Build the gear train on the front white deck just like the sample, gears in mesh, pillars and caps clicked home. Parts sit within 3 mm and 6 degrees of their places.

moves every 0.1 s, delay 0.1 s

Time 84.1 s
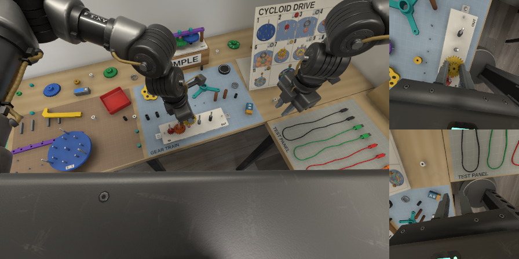C565 R575629328500600500542500409024e625529313 L496637324524597510537500407026e425548332

L500523500
L500522500
L500518500
L500513500e503506499
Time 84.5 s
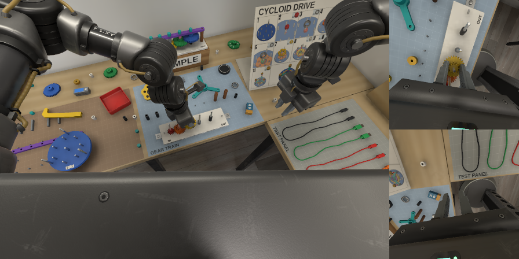C565 R575629328500600500542500409024e625529313 L496644324524597510538500408026e425553331

L500510499e503505499
L500506500
L500505500
L500503500
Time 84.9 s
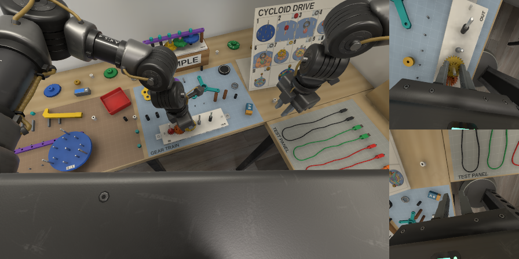C565 R575630328500600500542500409024e625529313 L496649324524597510538500408026e425557331

hold
hold
hold
L500501500500500500514
hold
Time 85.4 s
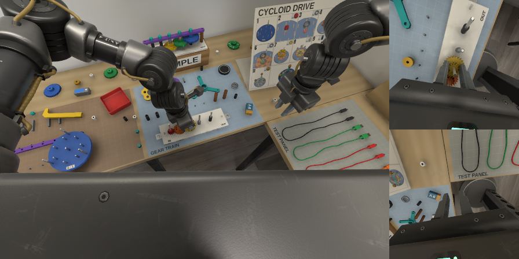C565 R575630328500600500542500409024e625529313 L496649324524597510538500408026e425557331

hold
hold
L500495499
L500486499
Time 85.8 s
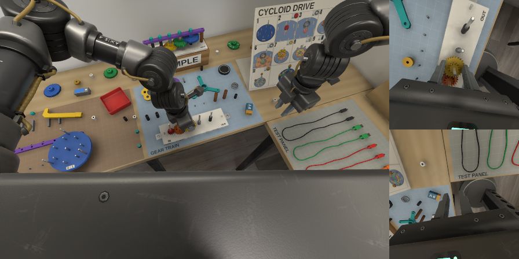C565 R575630328500600500542500409024e625529313 L496649324524597510538500408039e425557331

L499471501
L496455503
L484454512500497500500
L465468527500492501500e462470494
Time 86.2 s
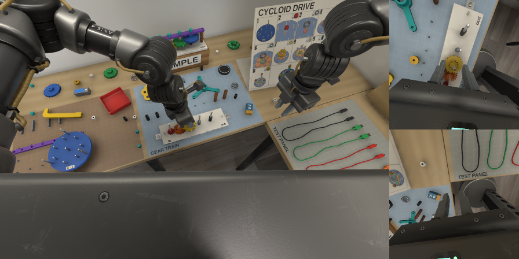C565 R575630328500600500542500409024e625529313 L495637325524596510539500408040e422546331

L447485541499485501500e448483488
L438496547499479500500e445493485
L436501548500476500500e448500483
L438498548500475500500e453498482
